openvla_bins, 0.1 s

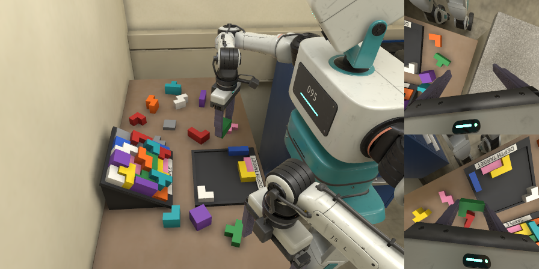R 74 -28 1037, -1 74 67, -48 59 -65, 71. L 141 269 659, -1 74 67, 50 58 -64, 128. Base. Camera 778, 1 -74 -67

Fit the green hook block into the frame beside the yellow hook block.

133 140 114 128 113 115 124 128 128 128 128 128 128 255 128 128 128
